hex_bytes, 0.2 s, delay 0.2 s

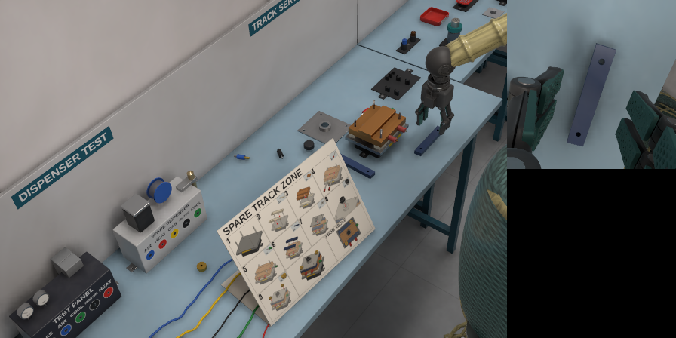R 416 1367 1516, 0 100 1, 76 1 -65, 64. Base. Camera 1440, -8 70 71, 99 11 0

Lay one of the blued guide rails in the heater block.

8008008008008008006CD800800800
